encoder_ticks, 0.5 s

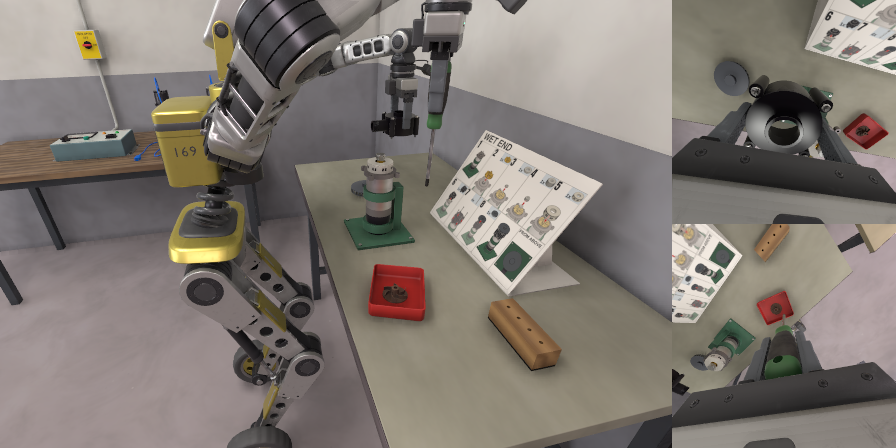R joints 155 52 -125 92 -53 109 63, 374 -314 449, -1 0 -100, -49 -87 1, 32. L joints 106 35 -89 86 103 -100 55, 485 162 301, 1 0 -100, 4 -100 0, 88. Torso joints 368. Base. Camera 118 -868 565, 14 86 -49, 98 -17 -2
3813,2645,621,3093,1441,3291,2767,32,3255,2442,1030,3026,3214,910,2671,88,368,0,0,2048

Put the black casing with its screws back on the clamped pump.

3812,2646,620,3097,1440,3289,2768,23,3277,2339,1054,3167,3273,940,2919,78,370,0,0,2048
